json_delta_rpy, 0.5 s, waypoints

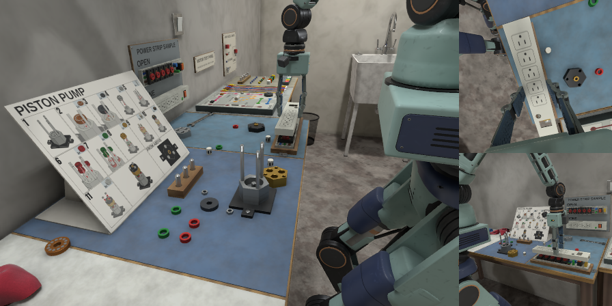R 338 -304 89, 0 0 -100, 99 10 0, 53. Base. Camera 158 589 368, 37 -82 -44, -92 -40 -3

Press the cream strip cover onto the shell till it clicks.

{"arm": {"position": {"x": -0.3, "y": -1.2, "z": -12.0}, "rotation": {"roll": -0.2, "pitch": 0.1, "yaw": 0.4}, "grip": 0.32}, "base": {"forward": 0.0, "left": 0.1, "turn_left": 0.0}}
